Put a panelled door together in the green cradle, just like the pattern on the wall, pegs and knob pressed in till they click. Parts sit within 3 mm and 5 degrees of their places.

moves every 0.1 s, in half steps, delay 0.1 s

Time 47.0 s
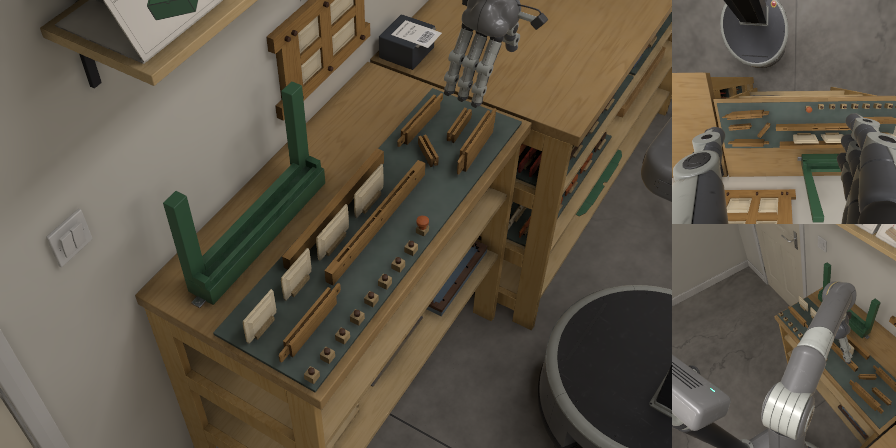C549 R559770588500600500439500421152t500408676i530590678m500590678r470590678e657691584

hold
B500500502
B500500508
B500500516
B500500524
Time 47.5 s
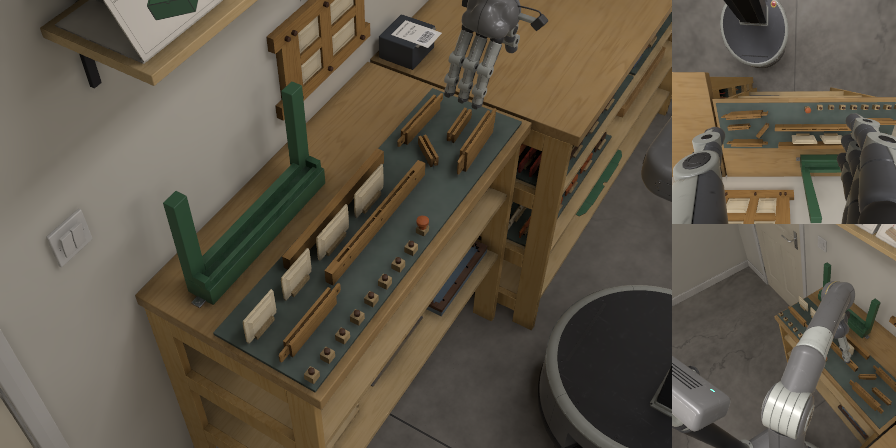C549 R558770584500600500441500419152t500408676i530590678m500590678r470590678e657691583

R500500498 B500500531
B500500538
B500500545
R500500498 B500500551
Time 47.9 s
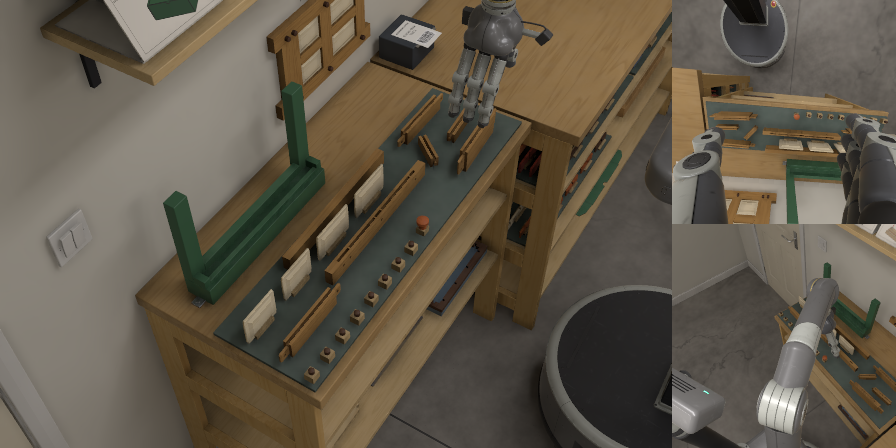C549 R558770569500600500450500413152t500408676i530590678m500590678r470590678e656691578

B500500557
B500500562
B500500567
B500500572
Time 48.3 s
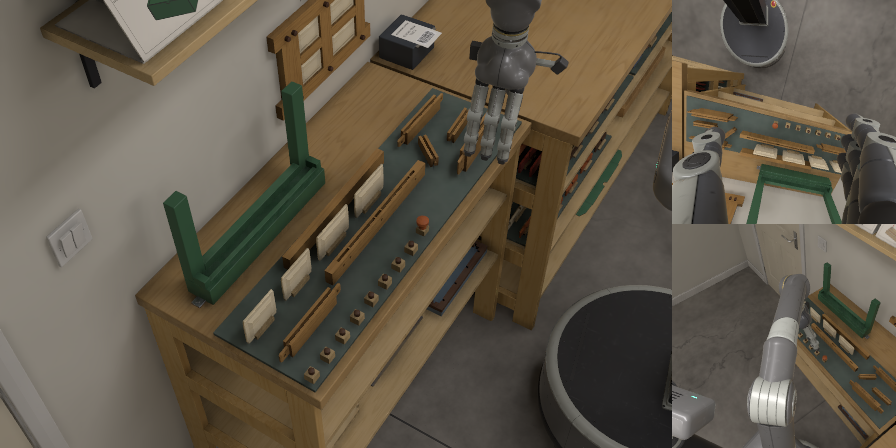C549 R561770543500600500467500405152t500408676i530590678m500590678r470590678e655691571

B500500575
R502498498 B500500578
B500500580
B500500581
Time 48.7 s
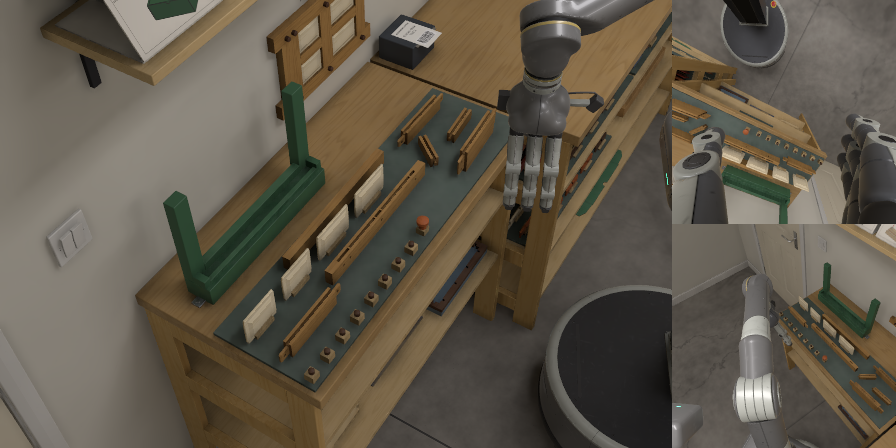C549 R572770513500600500491500400152t500408676i530590678m500590678r470590678e657691562

R500500500 B500500582
B500500583
B500500582
B500500581
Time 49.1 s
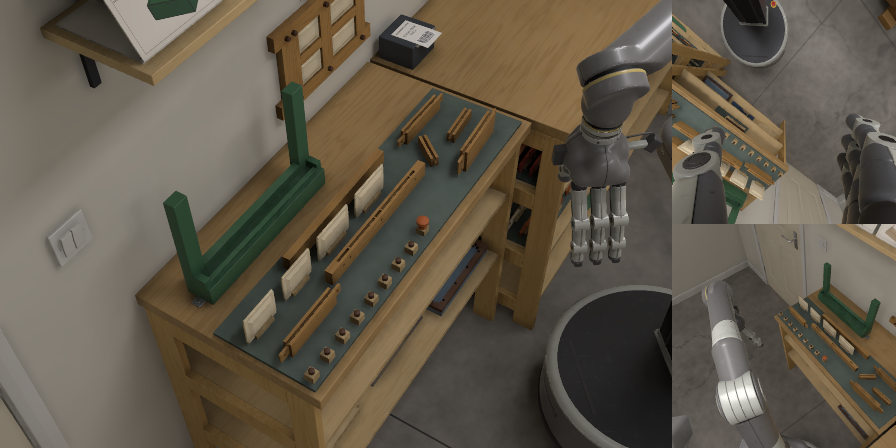C549 R591770484500600500516500401152t500408676i530590678m500590678r470590678e661691553

B500500578
B500500575
B500500571
R500500502 B500500567
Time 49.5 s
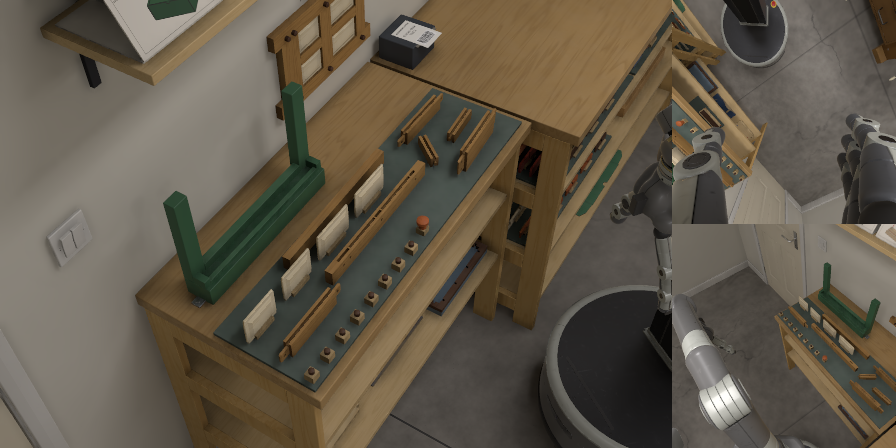C549 R614770463500600500538500407152t500408676i530590678m500590678r470590678e666691546

B500500562
B500500557
B500500551
R498500502 B500500544
